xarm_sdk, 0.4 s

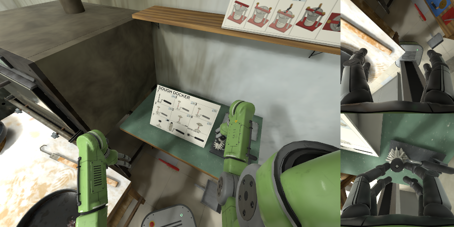R 388 -396 148, 0 0 -100, -45 -89 0, 27, tips 19 -21 147, 18 22 147, -18 21 146, -18 -21 146. L 394 201 129, 0 0 -100, 0 -100 0, 126, tips 18 74 147, 18 -74 147, -18 -74 147, -18 74 147. Base. Camera 107 -19 812, 62 -15 -77, -24 -97 0
right.set_servo_cartesian([387.7, -395.9, 147.8, -180.0, 0.1, -26.6])
right.set_gripper_position(185)
right.move_thumb(18.5, -21.4, 146.8)
right.move_index(18.4, 22.0, 146.7)
right.move_middle(-18.4, 21.2, 146.4)
right.move_ring(-18.4, -21.2, 146.5)
left.set_servo_cartesian([394.0, 200.8, 129.0, -180.0, 0.1, 0.0])
left.set_gripper_position(850)
left.move_thumb(18.4, 74.0, 146.6)
left.move_index(18.4, -74.1, 146.5)
left.move_middle(-18.4, -74.1, 146.5)
left.move_ring(-18.4, 74.1, 146.5)
base.move(0.0, 0.0, 0.0)

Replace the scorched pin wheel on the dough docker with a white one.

right.set_servo_cartesian([390.5, -392.8, 148.5, -179.9, -0.2, -40.6])
right.set_gripper_position(56)
right.move_thumb(18.5, 1.0, 137.0)
right.move_index(18.4, -7.9, 132.5)
right.move_middle(-18.4, -8.3, 132.8)
right.move_ring(-18.4, 8.5, 132.8)
left.set_servo_cartesian([394.0, 200.7, 129.0, -180.0, 0.0, 0.0])
base.move(0.1, 0.0, 0.0)
